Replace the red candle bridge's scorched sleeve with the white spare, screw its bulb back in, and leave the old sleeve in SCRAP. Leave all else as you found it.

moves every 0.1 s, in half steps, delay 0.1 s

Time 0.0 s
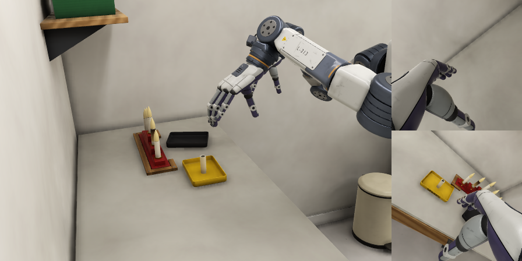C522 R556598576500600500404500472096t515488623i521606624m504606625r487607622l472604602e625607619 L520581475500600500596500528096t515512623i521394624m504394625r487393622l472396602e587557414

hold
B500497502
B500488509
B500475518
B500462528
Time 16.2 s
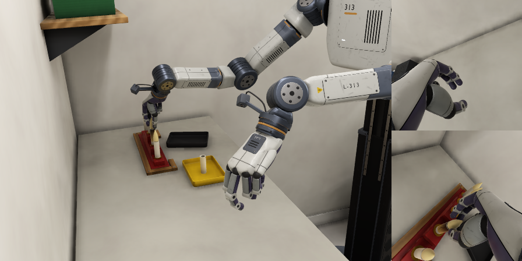C522 R451625582499600499457500590019t513529624i524563624m506564624r490542559l478541553e538585600 L520604415500600500576500564030t515476625i524431625m506431625r490460566l478461559e621549441

R503500497503574497500t501500500
R502500499502560499500
R501498498501554498500r500499501l500500501
R502498499501538498500i500501501m500500501r500500502l501498503
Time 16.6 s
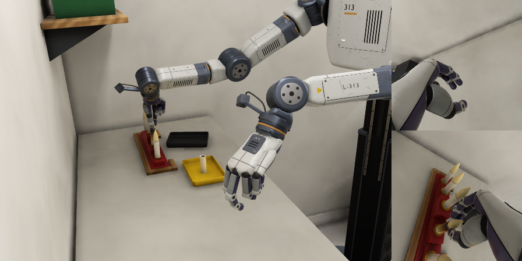C522 R451625581499600500506500600019t514529624i524563624m506564624r490542560l478541554e530572584 L520604415500600500576500564030t515476625i524431625m506431625r490460566l478461559e621549441

R502498499501518498500r500500502
Rt501500501r500500502l501499503
Rr500500502
Rm501501500r500500502l500500502
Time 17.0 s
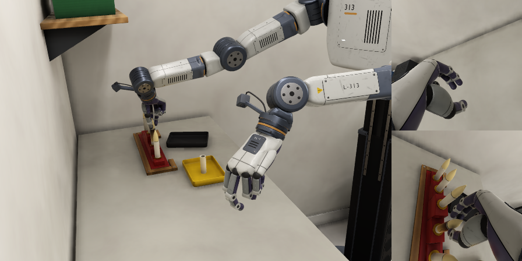C522 R451624581500600500518500598020t514529624i524564625m506564625r490541562l479539557e526562578 L520604415500600500576500564030t515476625i524431625m506431625r490460566l478461559e621549441

Rt501506500i500495500m501495500r500499503l500500502
Rr500499503l500500502
R499502498t500503500i500495500m500494500r500499502
Rt501505498i500499499m499500499
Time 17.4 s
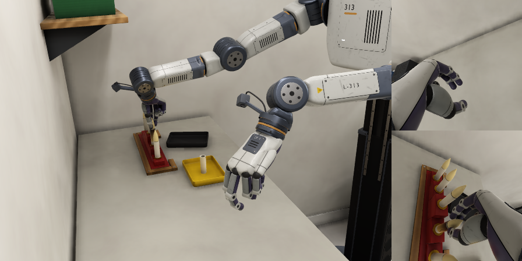C522 R451624581500600500518500598014t515532625i524561626m507561626r490541566l479539559e526562578 L520604415500600500576500564030t515476625i524431625m506431625r490460566l478461559e621549441

Rt501512496i499497498m499497497r500500498l500500498
Rt502518494i499494497m499494496r500500497l501500497
R499500502500494500500t502517494i498492497m500493497r500500497
R499500502500478500500r500500497l501501497
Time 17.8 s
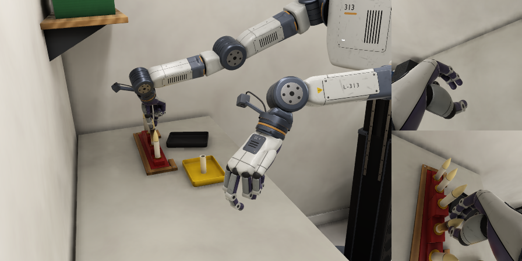C522 R451625581500600500518500598011t515534624i524560625m506560624r490540564l479539557e525561578 L520604415500600500576500564030t515476625i524431625m506431625r490460566l478461559e621549441

R499500502499460502500t502516494m500493497r500500497
R501500502499452502500r500500497l500500498
R501498502500448500500r500500497l500500498
R499500502500432500500
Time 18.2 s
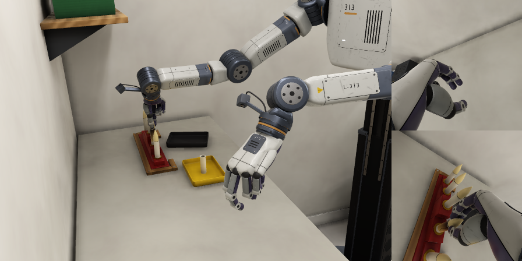C522 R451625581500600500492500600011t515534624i523560625m506560624r490540560l479540555e531574584 L520604415500600500576500564030t515476625i524431625m506431625r490460566l478461559e621549441

R498500499500408500500r500501497l500501498e541562594
R500500500500392500500
R499500502500390500500
R500500500498390499500t501516495r500501499l500501499
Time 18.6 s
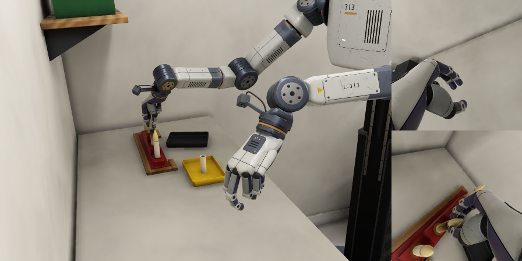C522 R451625581500600501436500576011t515534624i523560625m506560624r490541557l478541552e539586601 L520603415500600500576500564030t515476625i524431625m506431625r490460566l478461559e621549441

R498500499498388499500e527498615
R498500499498388499500
R500500500498388499500r499501499
R500500500498390501500
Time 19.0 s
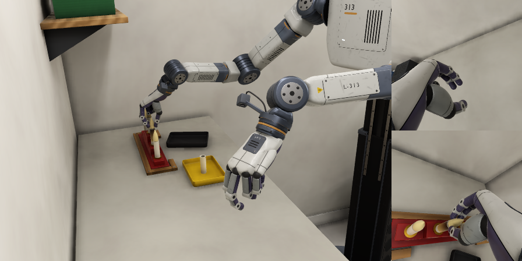C522 R452625581501600501400501502011t515534624i523560625m506560624r490542557l478542551e545585626 L520603415500600500576500564030t515476625i524431625m506431625r490460566l478461559e621549441

R498500499498392501500
R498500499498398499500
R498500499498402499500
R496500499498402499500
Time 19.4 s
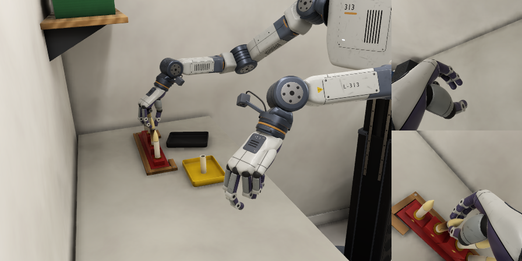C522 R452625581500600501418501443011t515534624i523560625m506560624r490542556l478542551e543579634 L520603415500600500576500564030t515476625i524431625m506431625r490460566l478461559e621549441

R498500499498402499500
R498500499500404500500
R499500498500416500500
R499500498500428500500
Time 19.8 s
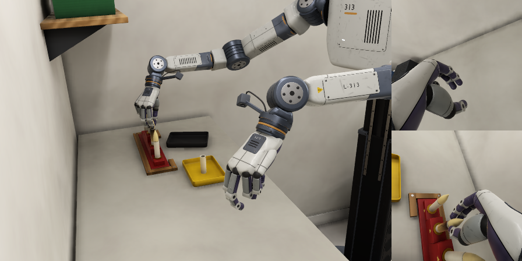C522 R451624581500600500469500405011t515534624i523560625m506560624r490542556l478542551e535573627 L520603415500600500576500564030t515476625i524431625m506431625r490460566l478461559e621549441

R499500498500436500500t500516494i499491497
R501500498501452498500
R501500498501476498500
hold
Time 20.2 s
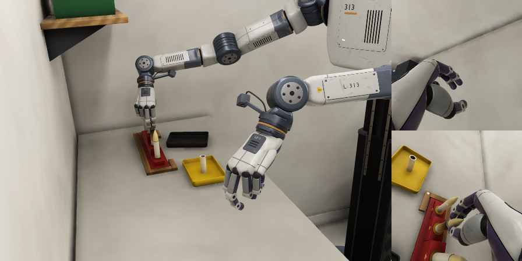C522 R451624581500600500506500400011t515534624i524560625m506560624r490542556l478542551e526563613 L520604415500600500576500564030t515476625i524431625m506431625r490460566l478461559e621549441

hold
Rt499515495i499493498m500495498
R501500498t500507498i499497499m500498499
R501500498500504500500t500499500i500501500m500501500
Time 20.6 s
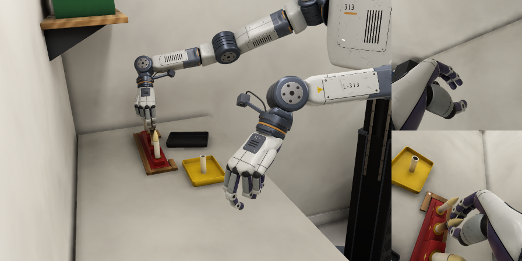C522 R451624581500600500507500400011t515534624i524560625m506560624r490542556l478542551e525562611 L520603415500600500576500564030t515476625i524431625m506431625r490460566l478461559e621549441

R501500498500512500500t500497500i500503500m500502500
R498500499500532500500m500503500
R500500500500554500500
R502500501500570500500m500501500
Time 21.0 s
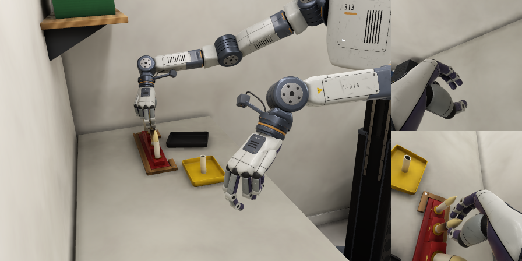C522 R451624581500600500493500400017t515530624i524563625m506562624r490542556l478542551e527566615 L520604415500600500576500564030t515476625i524431625m506431625r490460566l478461559e621549441

R502500501500584500500i500499500
R502500499498594499500e558546561
R501500496498600501500t500499500i500501500r500499502l500499501e562564523
R501500498498604501500m500501500r500497503l501498503e555570494
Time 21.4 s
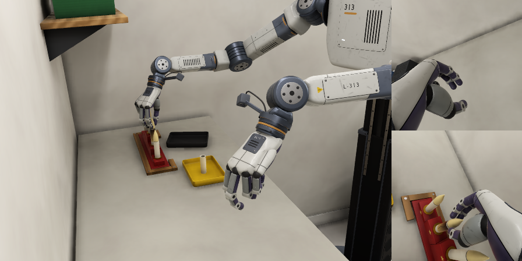C522 R452624581500600500440500420017t515531624i524562625m506563624r490542556l478542551e538575630 L520603415500600500576500564030t515476625i524431625m506431625r490460566l478461559e621549441

R500500500500608500500
R500500500500610500500r500499503l501499502
R498500499500612500500l501499502
R498500499500612500500i500501501m500501501r500501504l501499503
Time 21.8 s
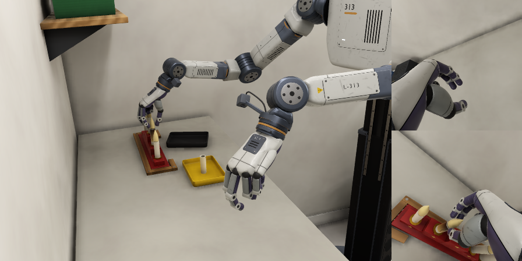C522 R452624581500600499402500480019t515530624i524564625m506564624r490540560l479540554e547586627 L520604415500600500576500564030t515476625i524431625m506431625r490460566l478461559e621549441

R499500498502612499500
R499500496502610499500t500499500r500501503l500500502
R501502496502610499500r500500502l500500502
R501500498502612499500r500500502
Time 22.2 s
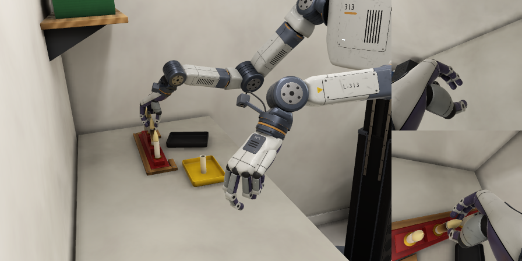C522 R451624581499600499420500560021t514529624i524565626m506565625r490541564l479539558e545591606 L520604415500600500576500564030t515476625i524431625m506431625r490460566l478461559e621549441

R501500498503612497500
R501498498501612496500r500500501l500500501
R503500497501596496500
R503498497502576499500
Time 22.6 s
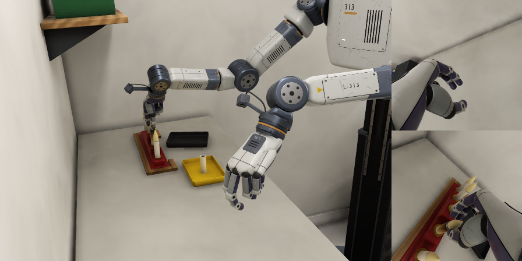C522 R451624581499600499472501596021t514528624i524565626m506565625r490540565l479539559e538584590 L520604415500600500576500564030t515476625i524431625m506431625r490460566l478461559e621549441

R501500496502560499500
R500498500501554498500
R502498499501540498500
hold
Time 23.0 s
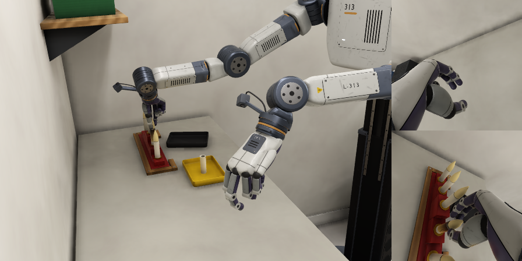C522 R451624581500600500513500599021t514529624i524565626m506565625r490540566l479539560e529568579 L520604415500600500576500564030t515476625i524431625m506431625r490460566l478461559e621549441

hold
hold
Rt501501501i500496500m500498500
R498502499t501504501i500494500m500495500
Ri500494499m500495500
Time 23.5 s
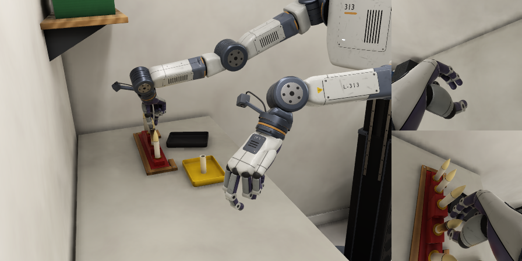C522 R452624581500600500518500598021t515529624i524564626m506565625r490540566l479539560e526562577 L520604415500600500576500564030t515476625i524431625m506431625r490460566l478461559e621549441

Rt500506500m500495500
Rt500506498i499496499m500498499
R500500500500498500500t501513495i499493498m500495497r500500498l501501498
R500500500500482500500t502517494i498491497m500493496r500500497
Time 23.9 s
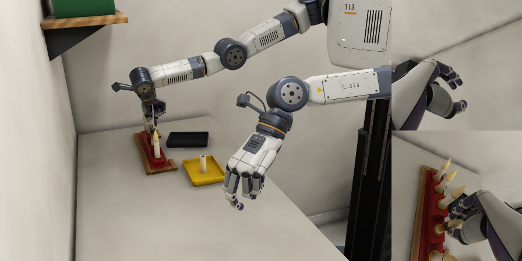C522 R451624581500600500517500598012t515533624i524559626m506560625r490540565l479539559e526562577 L520604415500600500576500564030t515476625i524431625m506431625r490460566l478461559e621549441

R500500500500462500500l501501497
R500498500500450500500t502517494i498491497r500500497
R502498501500448500500m499493497r500500497l500500498
R500498500498432499500l500500498
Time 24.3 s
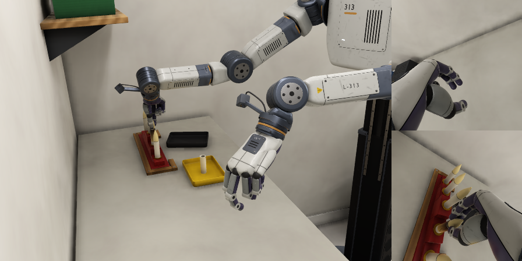C522 R451624581500600500493500600011t515533624i524559625m506560625r490540562l479540556e532574581 L520604415500600500576500564030t515476625i524431625m506431625r490460566l478461559e621549441

R500498500500410500500r500500497l500500498e550578584
R499498502499396502500l500501498
R501498502499388502500
R499498502498390499500t501517494r500501498l500501498
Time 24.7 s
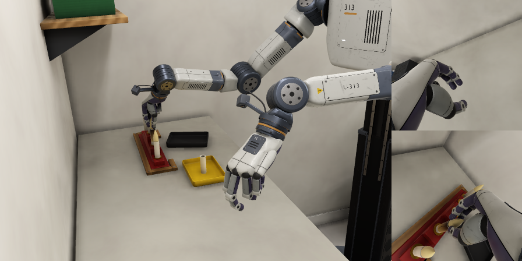C522 R451624581500600500437500578010t516534624i524558625m505560625r490540559l479540554e541588595 L520604415500600500576500564030t515476625i524431625m506431625r490460566l478461559e621549441

R499498502500390500500
R498498501498390499500
R498498499498388499500r500501498l500501499e511478600
R498498499498388499500
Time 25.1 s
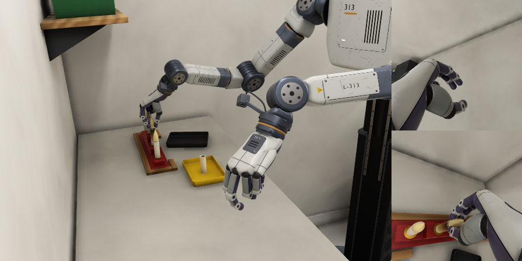C522 R452624581501600501401501513010t515534624i524558625m505560625r490541557l478541552e547592614 L520604415500600500576500564030t515476625i524431625m506431625r490460566l478461559e621549441

R498498501498390501500
R498498501496392499500
R498498501496394499500
R496498501498394499500
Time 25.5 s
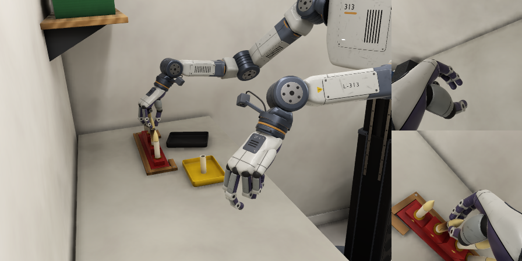C522 R452624581500600501418501442010t515534624i524558625m505560625r490542556l478542551e545584628 L520603415500600500576500564030t515476625i524431625m506431625r490460566l478461559e621549441

R496498501498394499500
R496498499498402499500
R498498499498416499500
R498500499498428499500
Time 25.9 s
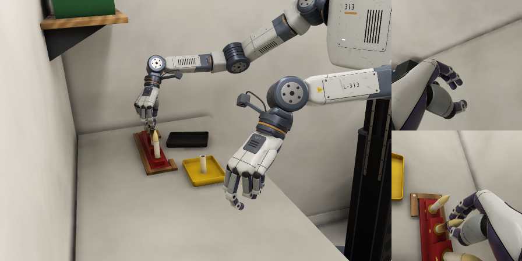C522 R452624581500600500473500404010t515534624i524558625m505560625r490542556l478542551e535575623 L520604415500600500576500564030t515476625i524431625m506431625r490460566l478461559e621549441

R498500499500440500500
R499498498500462500500t500516495r499501500
R501498498
hold
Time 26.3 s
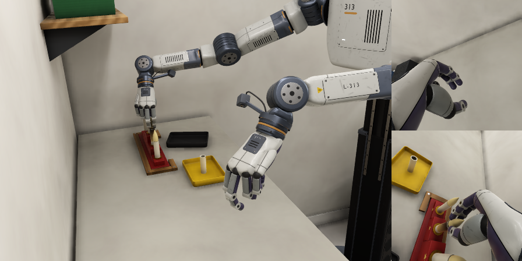C522 R451624581499600500507500400010t515533624i524558625m505559625r490542556l478542551e525564611 L520604415500600500576500564030t515476625i524431625m506431625r490460566l478461559e621549441

hold
hold
Rt500508498i499496499m500497499
Rt500499500i500501500m500501500
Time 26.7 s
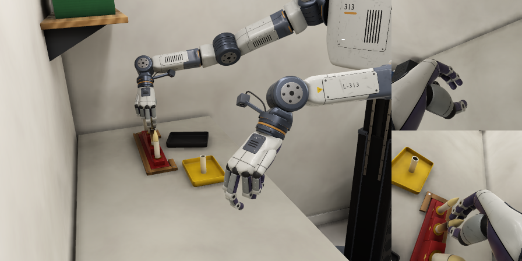C522 R452624581500600500507500400010t515533624i524558625m505559625r489543556l478542551e525563610 L520603415500600500576500564030t515476625i524431625m506431625r490460566l478461559e621549441

R498500499500504500500t500498500i500502500m500502500
R498500499500512500500t500496500i500504500m500504500
R500502500500534500500
R500500500500558500500m500502500
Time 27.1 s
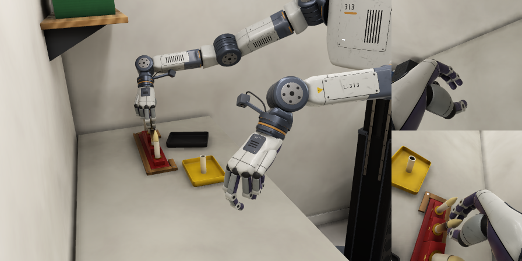C522 R451624581500600500502500400017t515529625i524561626m505562625r489543556l478542551e526564611 L520604415500600500576500564030t515476625i524431625m506431625r490460566l478461559e621549441

R501500502500574500500i500501500
R501498502500588500500i500502500r500499502l501498502
R502500501498598499500i500502500m501501500r500498506l500499503e561552558
R503500497498604499500r500499504l501498505e559558526
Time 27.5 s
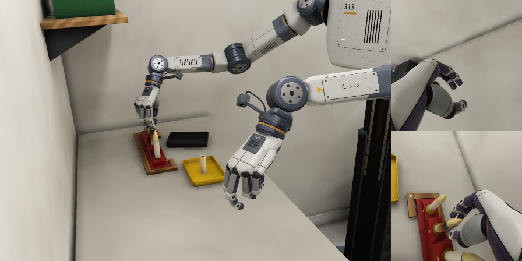C522 R451624581500600501444501417020t515528625i524564626m505564625r490541559l478540553e539578627 L520603415500600500576500564030t515476625i524431625m506431625r490460566l478461559e621549441

R502500494498606501500r500499503l500499503e550558497
R501500496500608500500r500500502l500500502
R498500499500608500500l500500502
R498500499500610500500r500500502
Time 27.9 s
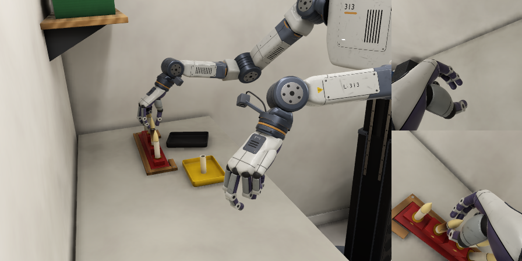C522 R452624581500600500406500466021t515528625i524564626m506564625r490541562l478540556e547586627 L520604415500600500576500564030t515476625i524431625m506431625r490460566l478461559e621549441

R498500499500612500500r500500502l501500502
R501500498502612499500r500500502
R501500498502612499500r500500502l501500501
R501502496502610499500
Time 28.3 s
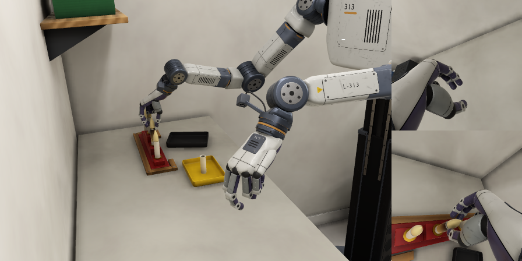C522 R451624581500600499412500547021t515528625i524565626m506564625r490541565l479540559e547592608 L520604415500600500576500564030t515476625i524431625m506431625r490460566l478461559e621549441

R501500498502612499500l500499501
R501500496502612499500
R501498496501608496500
R501500496501592496500r500500501
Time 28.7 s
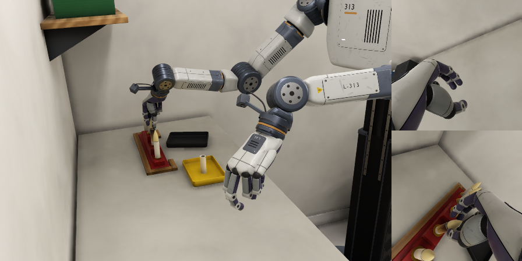C522 R451624581499600499459500591021t515528625i524565626m506564625r490541565l478539559e541588592 L520604415500600500576500564030t515476625i524431625m506431625r490460566l478461559e621549441

R501498496501574496500
R502498499502562499500
R502498499501554498500
R502498499501534498500
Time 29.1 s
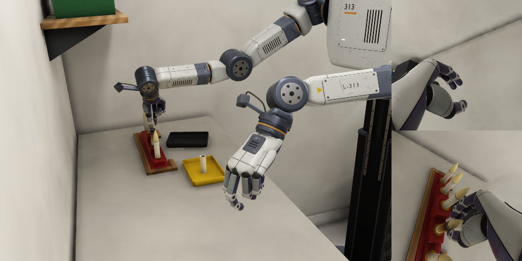C522 R451624581499600500508500600021t515528625i524565626m506564625r490541566l478539560e531572579 L520604415500600500576500564030t515476625i524431625m506431625r490460566l478461559e621549441

hold
hold
hold
R500502500500500500500t500506500i500494500m500496501
hold
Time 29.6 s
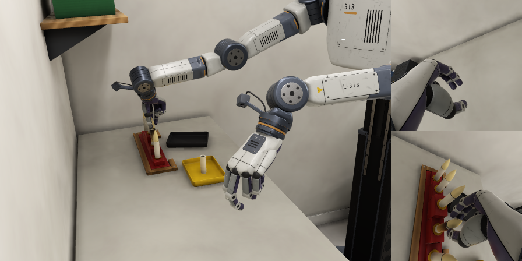C522 R452624581500600500518500598021t515528625i524564626m506564625r490541566l478539560e526562577 L520604415500600500576500564030t515476625i524431625m506431625r490460566l478461559e621549441

Rm500495500
Rt500504499i499498499m500499499
Rt501510497i499495498m500496498r500500498l501501498
R500500500500496500500t502517494i498491497m500494497r500500497
R499500502500480500500t502518494i498491497m500493497l501501497
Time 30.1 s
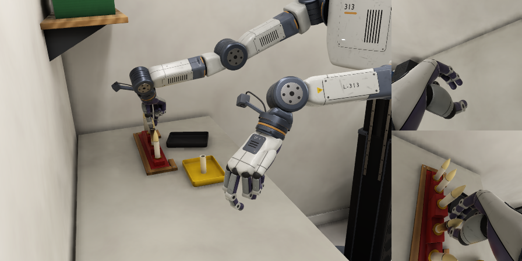C522 R451624581500600500517500598012t515533624i524560625m506560625r490541565l479539558e526562576 L520604415500600500576500564030t515476625i524431625m506431625r490460566l478461559e621549441

R499500502500460500500t501516495i498491497r500500497
R501500502499446502500t501512496i499492498m499494498r500500497l501500498
R501500502500440500500t501514495i499491497l500500498
R499500502500424500500r500500497l500500498
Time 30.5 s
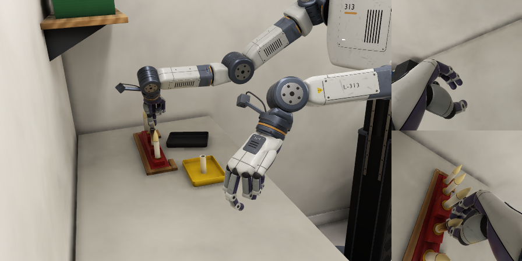C522 R452624581500600500491500600011t515533624i524560626m506560625r490541562l479540556e532575580 L520604415500600500576500564030t515476625i524431625m506431625r490460566l478461559e621549441

R500500500500406500500t501516495l500500498e550576584
R500500500499392502500t502518494i498491497m500494497r500501497l500501498
R500500500500388500500m500493497r500501497l500501498
R500500500500388500500t502518494l500501498
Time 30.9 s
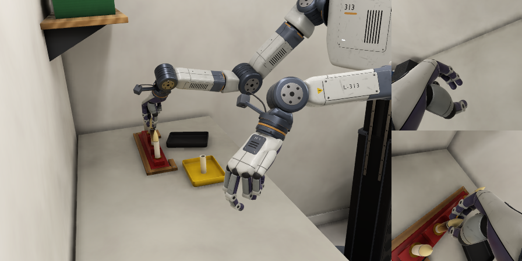C522 R452624581500600500433500574010t515534624i524559625m506559625r490541559l478540553e542589595 L520604415500600500576500564030t515476625i524431625m506431625r490460566l478461559e621549441

R500500500498388499500r500501498
R500500500498388499500
R498500499498390499500
R498500499498390499500
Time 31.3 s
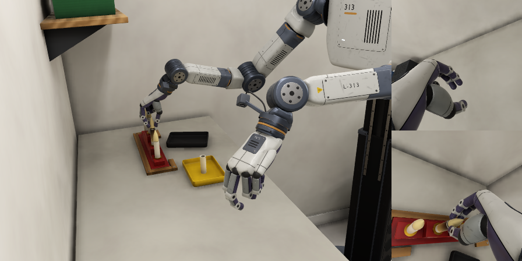C522 R452624581500600501400500507010t515534624i524559626m506559625r490542556l478541551e548593614 L520604415500600500576500564030t515476625i524431625m506431625r490460566l478461559e621549441

R498500499498390499500
R498500499496392499500t501516494r500501499l500501499
R498500501496394499500
R498500501496394499500
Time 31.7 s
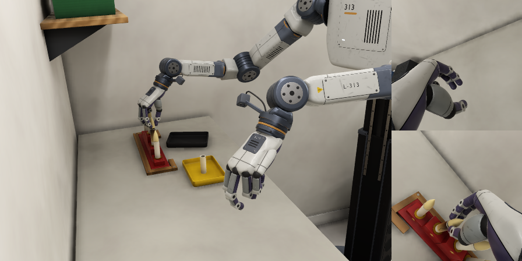C522 R452624581500600501422501438010t515534624i524559626m506559625r490543556l478542551e545585627 L520603415500600500576500564030t515476625i524431625m506431625r490460566l478461559e621549441

R498500499498394499500
R498500499498404499500t501518494i498490496
R498500499500418500500
R498500499499430502500
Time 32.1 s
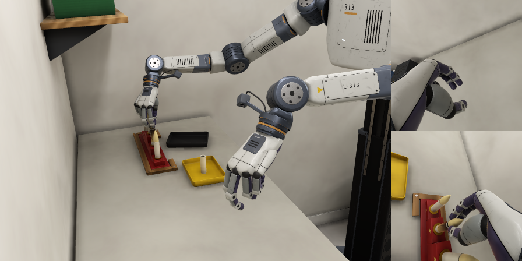C522 R452624581500600500478500402010t515534624i524559625m506559625r490543555l478542550e534575621 L520604415500600500576500564030t515476625i524431625m506431625r490460566l478461559e621549441

R500498500499448502500
R500498500500472500500
hold
hold
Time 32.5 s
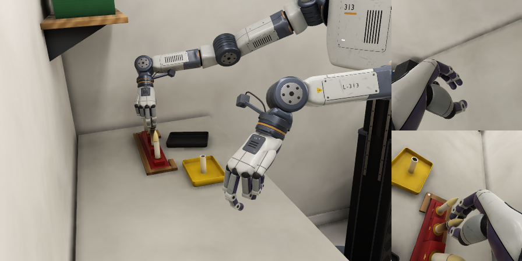C522 R451624581500600499508499400010t515534624i524559625m506559625r490543555l478542550e525564610 L520604415500600500576500564030t515476625i524431625m506431625r490460566l478461559e621549441

Rt500515495i498492497m500495498
Rt500507498i499496499m500498499
R501500498500502500500t500499500i501500500m500500499
R501500498500504500500t500498500i500502500m500502500
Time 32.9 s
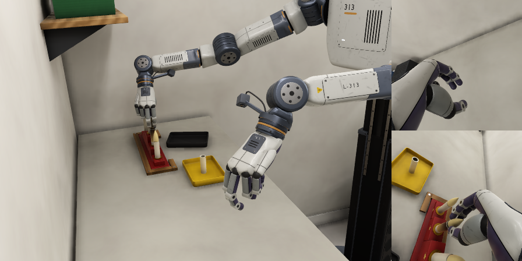C522 R452624581500600500508500400012t515533624i524560625m505560625r490543555l478542550e525563610 L520604415500600500576500564030t515476625i524431625m506431625r490460566l478461559e621549441

R500500500500512500500t500496500i500504500m500504500
R499500502502536501500
R499502502502560501500
R502500501500578500500i500501500m500501500r500499502l500499501
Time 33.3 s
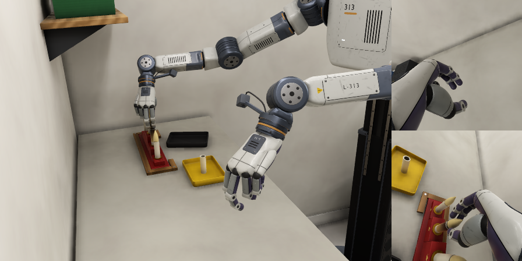C522 R451624581500600501492501400019t515529624i524563625m506563625r490543555l478542550e528568614 L520604415500600500576500564030t515476625i524431625m506431625r490460566l478461559e621549441

R502498501498590499500i500501500r500498506l501498505
R502500499498598501500m501501500r500499504l501498504
R501500498498602501500r500499507l501498506
R501500496499606502500e544542512
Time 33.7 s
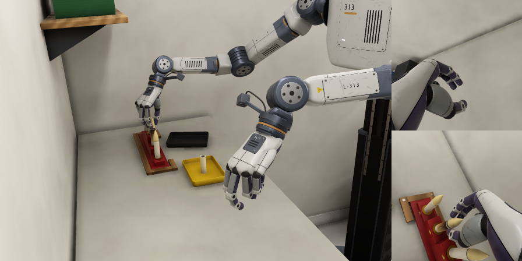C522 R452624581500600501429500429021t515529624i524564625m506564625r490541561l479540555e543581629 L520603415500600500576500564030t515476625i524431625m506431625r490460566l478461559e621549441

R501498496500608500500r500499505l500499504
R501502496498610499500
R498500499500612500500
R499500498500610500500
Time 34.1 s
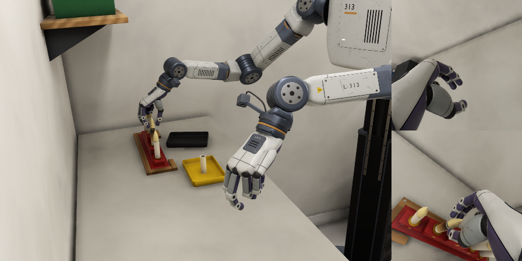C522 R452624581500600499401500486021t515529624i524565625m506565625r490540566l478539559e547587626 L520604415500600500576500564030t515476625i524431625m506431625r490460566l478461559e621549441

R499500498502610499500
R501502498501612498500
R501500498501612498500
R501500496502612499500
